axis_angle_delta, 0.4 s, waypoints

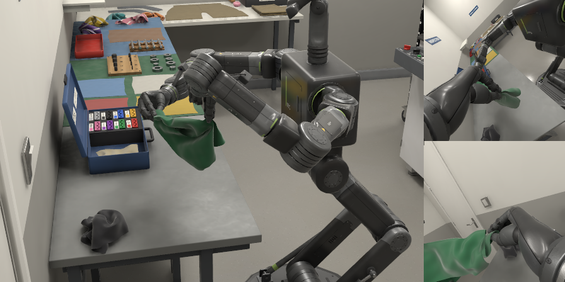R 544 77 1143, 2 96 -28, 94 8 34, 0, tips 15 40 125, 23 50 125, 5 46 125, -10 43 56, -22 42 51. L 413 260 1209, -4 -21 -98, 17 96 -21, 0, tips 15 -37 126, 24 -49 125, 8 -52 127, -10 -43 56, -22 -42 51. Base. Camera 679 1623 1808, -18 -88 -44, -98 20 -1

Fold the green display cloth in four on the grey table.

right position: -0.6 -0.6 0.6; rotation: -0.72 -0.70 0.00 7.8; thumb: 0.2 2.6 -1.1; index: -0.3 -1.3 -0.6; middle: 0.0 -0.9 -0.6; ring: 0.0 0.0 0.0; little: 0.0 0.0 0.0
left position: 0.7 1.6 -1.8; rotation: 0.99 -0.11 0.02 1.9; thumb: 0.3 -3.1 -1.2; index: -0.3 1.0 -0.4; middle: -0.3 1.3 -0.8; ring: 0.0 0.0 0.0; little: 0.1 0.1 0.1
base: 0.0 0.0 0.0
